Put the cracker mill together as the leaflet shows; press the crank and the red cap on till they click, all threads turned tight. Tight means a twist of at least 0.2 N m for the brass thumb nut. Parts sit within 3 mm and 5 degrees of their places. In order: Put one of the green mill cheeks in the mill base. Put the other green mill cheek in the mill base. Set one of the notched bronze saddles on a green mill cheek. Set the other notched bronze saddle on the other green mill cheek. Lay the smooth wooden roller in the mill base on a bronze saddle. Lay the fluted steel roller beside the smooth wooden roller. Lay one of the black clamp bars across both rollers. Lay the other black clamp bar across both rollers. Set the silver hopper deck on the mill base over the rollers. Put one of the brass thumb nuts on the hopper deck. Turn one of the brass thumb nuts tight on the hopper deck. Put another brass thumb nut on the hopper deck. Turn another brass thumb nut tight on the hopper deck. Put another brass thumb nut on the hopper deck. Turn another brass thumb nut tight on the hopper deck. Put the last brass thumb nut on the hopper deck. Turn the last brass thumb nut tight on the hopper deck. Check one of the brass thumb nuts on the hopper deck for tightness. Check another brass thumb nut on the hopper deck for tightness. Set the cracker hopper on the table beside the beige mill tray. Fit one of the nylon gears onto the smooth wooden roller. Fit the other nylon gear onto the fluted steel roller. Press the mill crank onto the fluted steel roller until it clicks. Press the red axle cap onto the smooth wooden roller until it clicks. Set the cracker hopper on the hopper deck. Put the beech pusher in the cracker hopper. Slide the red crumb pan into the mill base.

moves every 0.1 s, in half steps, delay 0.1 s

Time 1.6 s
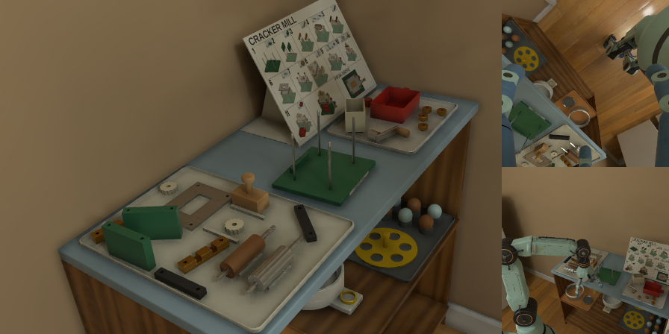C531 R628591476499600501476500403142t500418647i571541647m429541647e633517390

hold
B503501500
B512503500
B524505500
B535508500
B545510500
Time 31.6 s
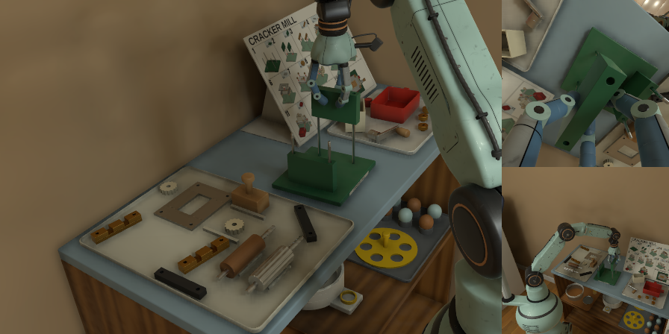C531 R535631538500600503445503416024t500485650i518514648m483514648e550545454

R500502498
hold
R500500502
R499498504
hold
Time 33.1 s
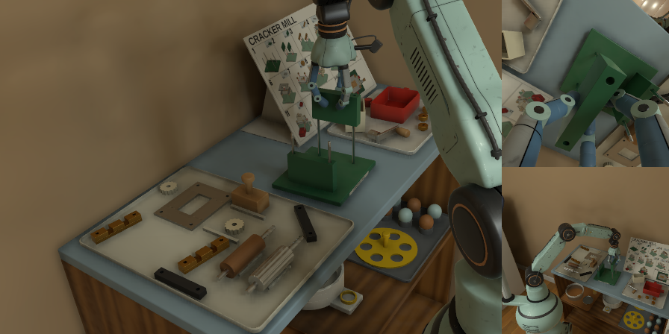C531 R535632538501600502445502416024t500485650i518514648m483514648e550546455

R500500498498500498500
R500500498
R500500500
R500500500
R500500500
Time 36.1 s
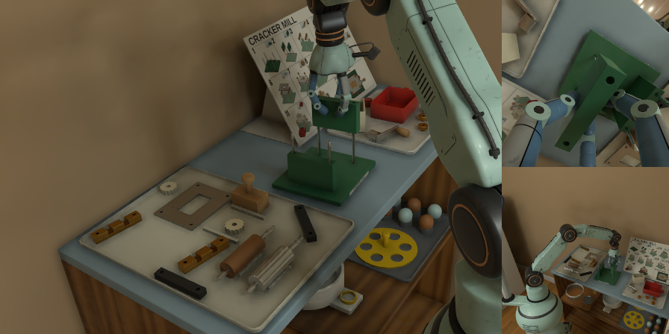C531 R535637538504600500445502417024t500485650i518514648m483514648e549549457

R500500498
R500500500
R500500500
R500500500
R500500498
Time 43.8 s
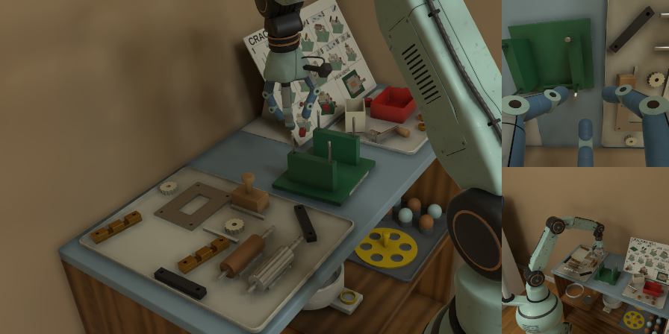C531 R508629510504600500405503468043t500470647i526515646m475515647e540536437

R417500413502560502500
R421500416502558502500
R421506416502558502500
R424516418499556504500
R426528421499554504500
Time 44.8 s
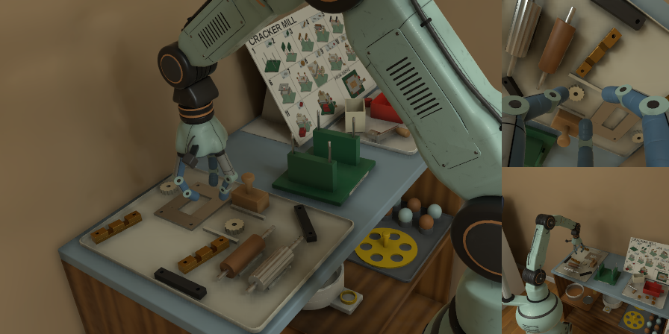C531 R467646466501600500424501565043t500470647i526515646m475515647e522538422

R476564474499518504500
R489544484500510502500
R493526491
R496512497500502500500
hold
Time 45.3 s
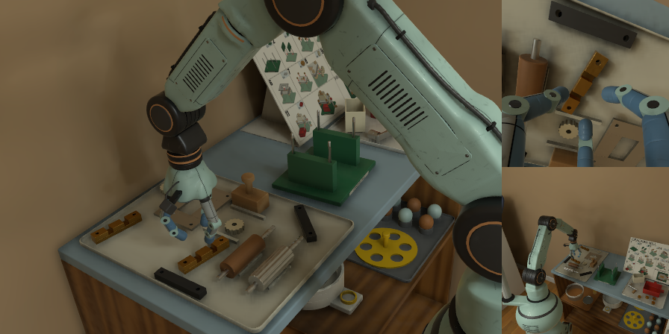C531 R462659461500600500433500574043t500470647i526515646m475515647e517542423

hold
hold
R502504500
R502512502
R502520502
R500526500502500502500
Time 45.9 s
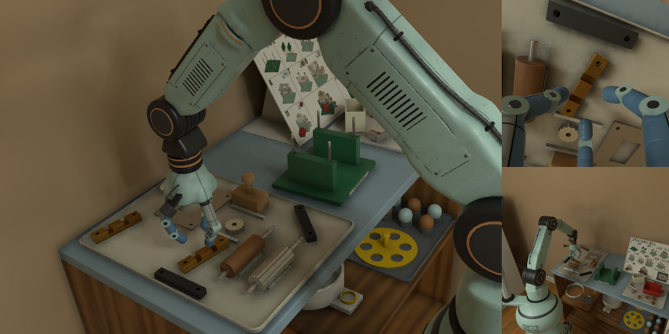C531 R462661461500600500433500574043t500470647i526515646m475515647e516543423

R500532500
R502530500
R502526500
R500522500
R500516500
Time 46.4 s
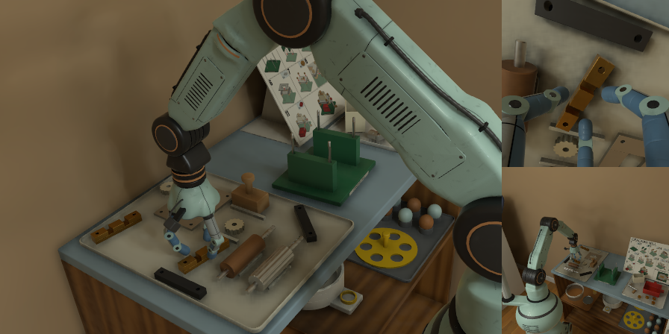C531 R462669461500600501433499574043t500470647i526515646m475515647e513547425

R500508500
R500504500
hold
hold
hold
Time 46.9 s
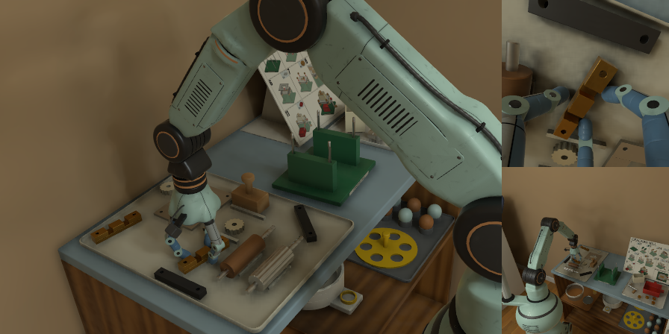C531 R462671461499600501433499574043t500470647i526515646m475515647e512547426

Rt500505500i496498500m504497500
hold
Rt500505500i496498500m505497500
Rt500505500i496498500m505497500
Rt500505500i496498500m505497500
Rt500501500i496497500m505497500
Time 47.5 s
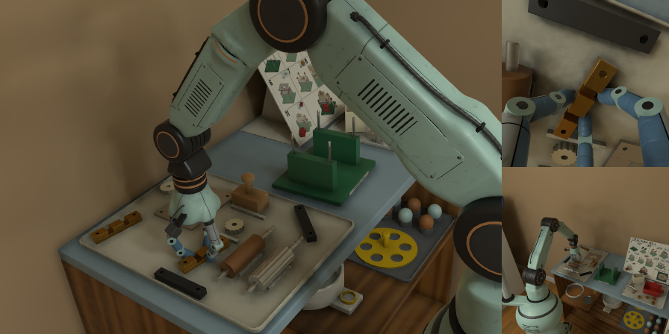C531 R462671461499600501433499574029t500477647i520512647m481511647e512547426

Ri496497500m505497500
R500500500i496497500m505497499
Ri495497500m506496499
Ri499500499
Rt500509497i492495496m508494496
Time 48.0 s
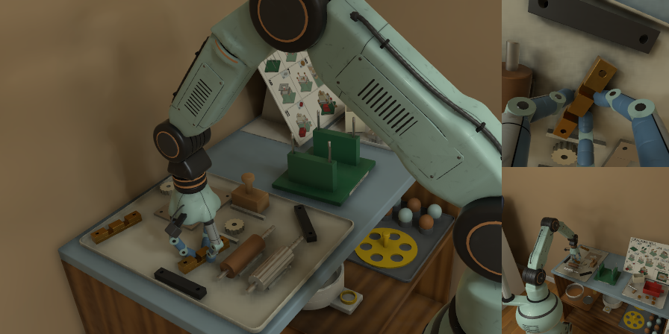C531 R462671461499600501433499574023t500476647i516510647m486509647e512547426

Rt500517492i484490490m516490489
Rt500522489i479486486m522486484
Rt500522489i484487489m517485487
Ri490487492m510486491
Rt500520490i491486492m509485491
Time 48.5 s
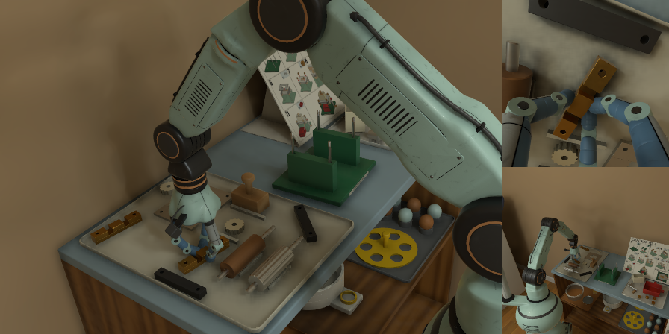C531 R462671461499600501433499574012t500478647i507508643m495508643e512547426

Rm509484491
hold
Rt500521490i492485493m508484492
R500496500
R500494500t500521489i493485492m507483491
R500484500
R500472500t500522489i494485493m506483492
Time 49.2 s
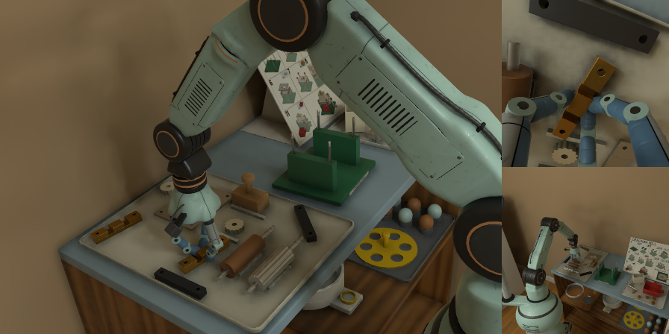C531 R462669461499600501433499574012t500477647i507507643m494507643e513547425

R500464500
R500458500i495485493m505484492
R500462500
R500474500i496485494m504483493
R500484500
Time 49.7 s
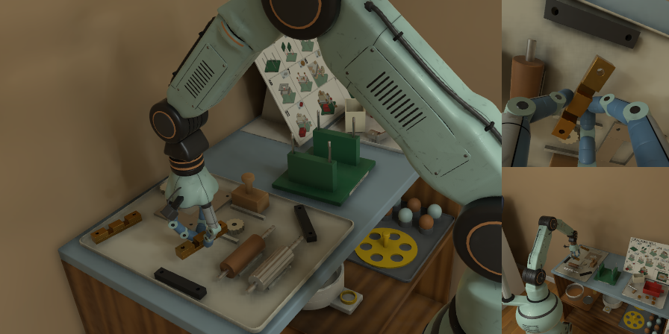C531 R462660461499600501433499574012t500477647i507507643m494507643e517542423

R500492500
Rt500524488i497485494m503483493
hold
Ri498484494m502483494
R505496505500496500500
R514490513500486500500
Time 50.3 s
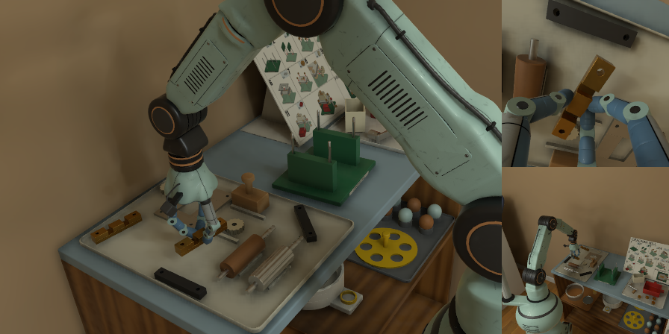C531 R462659462499600501432499573012t500476647i508506643m494507644e517542423

R528482525500474498500
R542474539500460498500
R558466552498446498500
R571460563499432496500
R576456569501426496500
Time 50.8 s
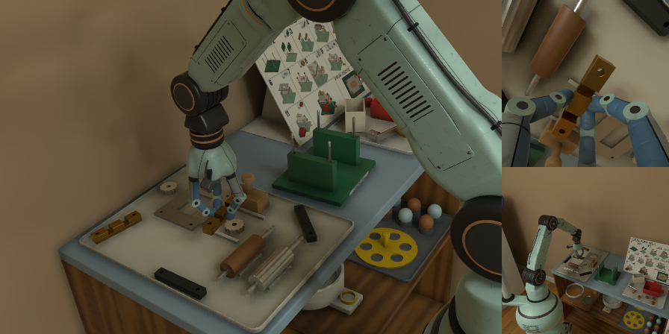C531 R476652474501600501407500537012t500476647i508506643m494506644e525537426

R577456572501426496500
R577456572501424496500
R579456572501424496500
R579454572499424496500t500525487
R579454572499422496500
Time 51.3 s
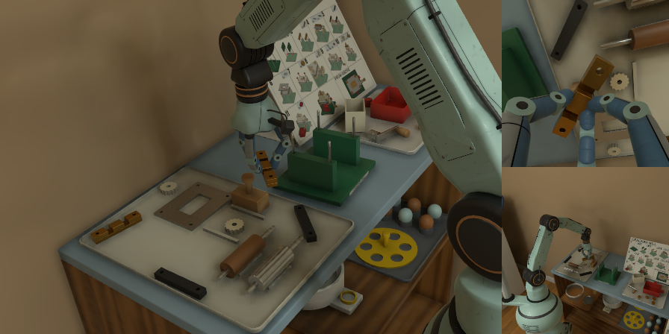C531 R497640493502600502405502467012t500476647i508506643m494506644e536533430

R578460570501426496500
R572466565501432494500
R560474555499440494500
R544486542499454496500
R530496527500470498500
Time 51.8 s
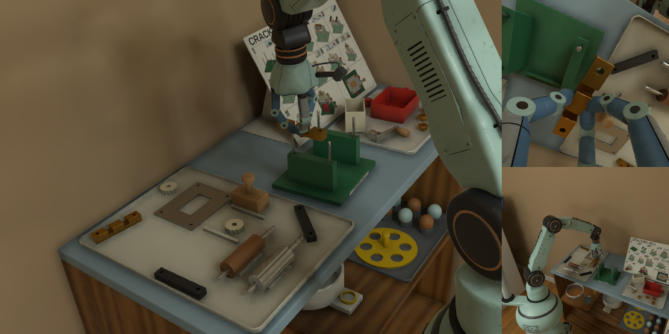C531 R515632509504600503440505420012t500476647i508506643m494506644e542533435

R514504513502486498500i498485495
R503506505
hold
R500500500500500500500
hold
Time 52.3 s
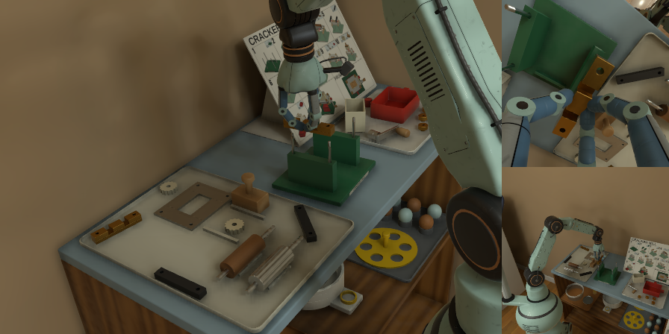C531 R517633511504600504446505416012t500476647i508506644m494506644e543534436

hold
R500500498
R502504498
R502506498498500502500
R502508498
R502508500498502502500
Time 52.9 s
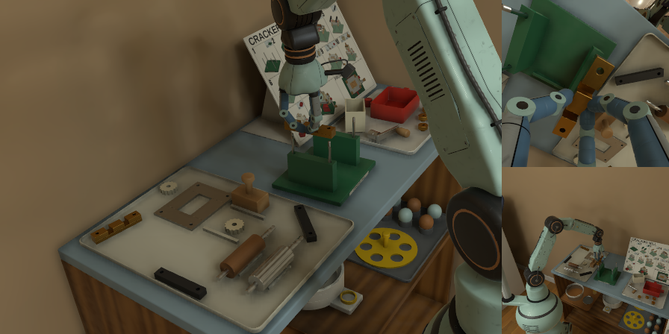C531 R517635511503600503445504416012t500476647i508506644m494506644e543534437

R502508500
R500508498
R500508498500500502500
R500508500
R500510500
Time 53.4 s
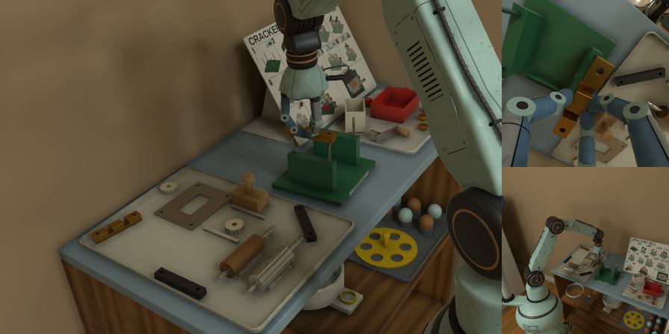C531 R518637511502600502445503417012t500476647i508506644m494506644e543535438

R500510500
R500510500
R500508500
R500510498
R500510498
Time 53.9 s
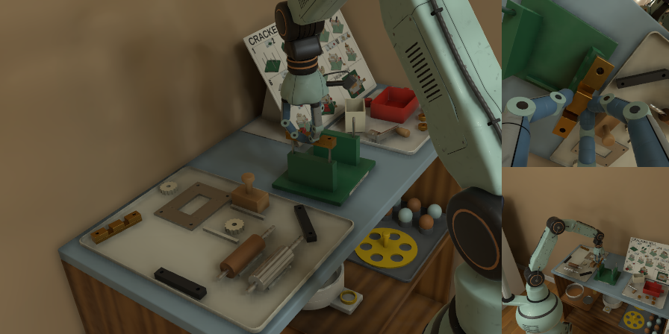C531 R518641511502600502445502417012t500476647i508506644m494506644e542536439

R500508500
R500508500
R500510500
R500510500
R500508500
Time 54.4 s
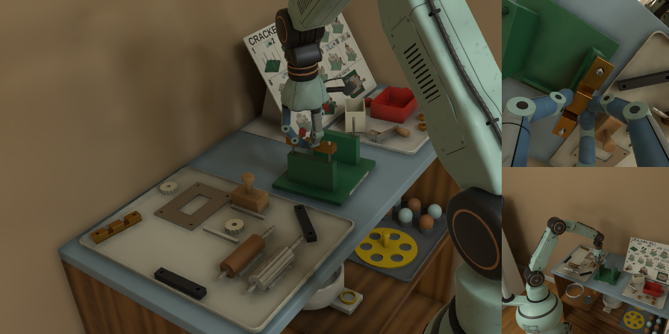C531 R518644511502600502445502417012t500476647i508506644m494506644e542537440

R500510500
R500510498
R500510498
R500508500
R500510500
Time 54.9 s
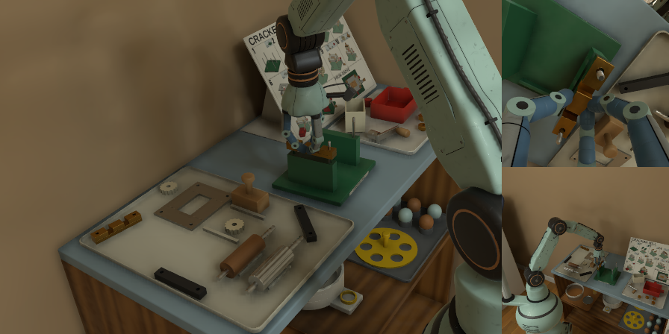C531 R518647511502600502445502417012t500476647i508506644m494506644e541538441

R500510500
R500508500
R500508500
R500508500
R500510500
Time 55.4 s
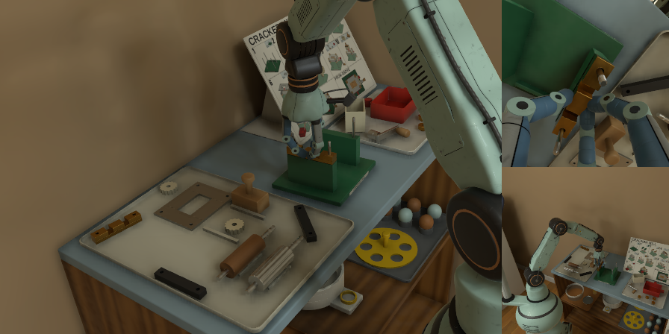C531 R518650511502600502445502417012t500476647i508506644m494506644e541539442

R500508500
R500498500
hold
hold
hold
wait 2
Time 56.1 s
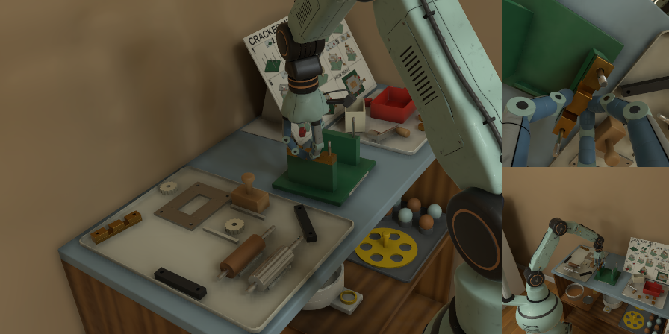C531 R518650511502600502445503417013t500476647i508506644m494507644e541539443

R500500500t500518491i498490496m502489496
Rt500505498i500497499m501497499
Rt500499500i501501500m499501500
Rt500497500i503502500m497502500
Rt500495500i506503501m493503501
Rt500493500i515506502m483507502
Rt500497500m485506502
Rt500502500i509504502m490503502
Rm496501501
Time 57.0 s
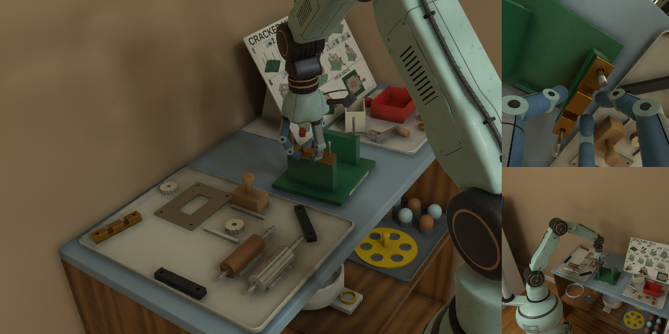C531 R518650511502600502445503417038t500469647i521513646m479514646e541539443

hold
hold
Ri501500500m499500500
R500494500t500498500i502501500m498501500
R500484500m498501500
R496468497500498500500
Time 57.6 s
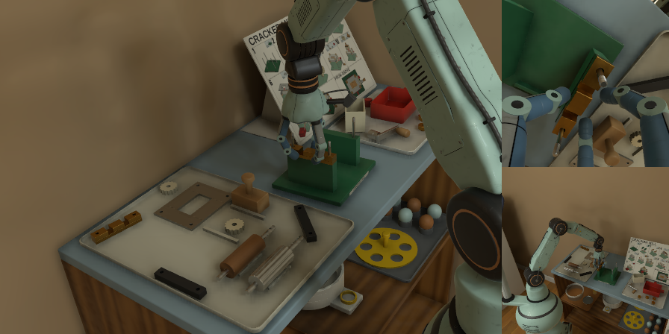C531 R518649511502600502445503417041t500471647i524514647m476514647e541538442

R487454496500496500500
R469444491500490500500
R452442486500482500500
R428448482500472500500
R407460476500464502500
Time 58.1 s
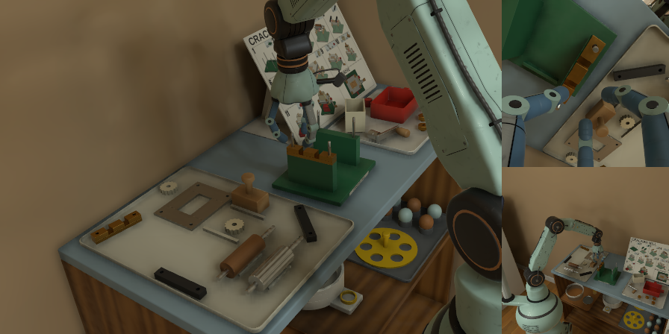C531 R509635508502600503454503411043t500470647i525515647m475515647e539535436

R391476472502460502500
R384490468502458502500
R380498468502456502500
R379502470502454502500
R381502470502454502500
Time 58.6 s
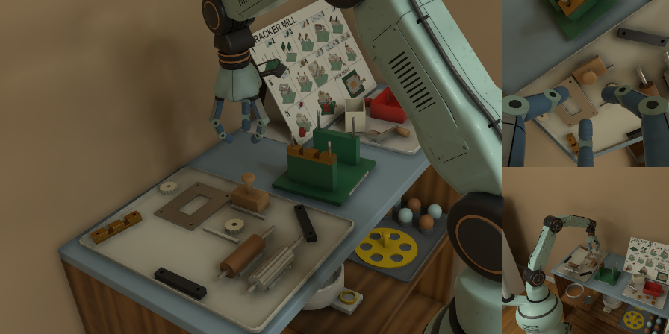C531 R478630500499600504492504400043t500470647i525515647m475515647e527540434

R384500468502456502500
R384500468504456503500
R383502470504456503500
R380506468504456503500
R387512471504458503500
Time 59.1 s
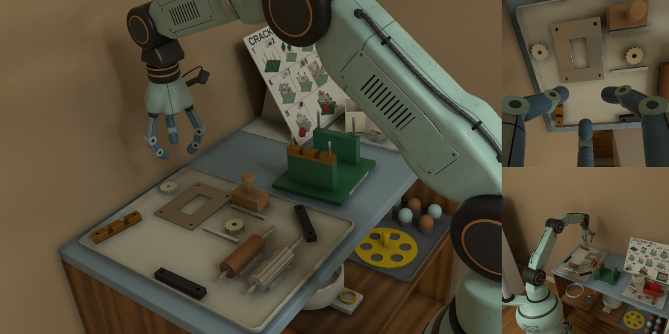C531 R445630492497600506535507407043t500470647i525515647m475515647e511554434

R399530473504462503500
R413550477504468503500
R430576482502474500500
R447592487502480500500
R465590492502488502500
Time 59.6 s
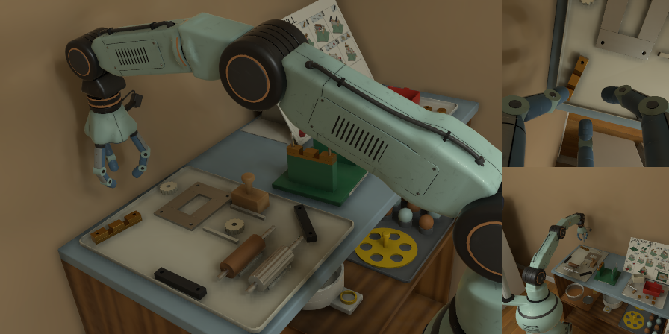C531 R421644485495600507562509422043t500470647i525515647m475515647e497578435

R478576496502492502500
R488552500
R494532499500498502500
R498514500
hold
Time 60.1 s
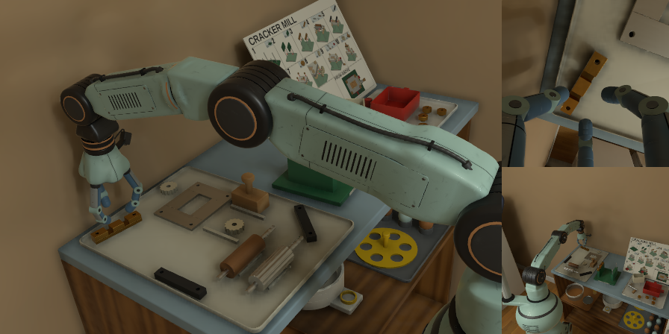C531 R416659485493599508567510426043t500470647i525515647m475515647e494585436

hold
hold
R500506502
R499516504
R497526504
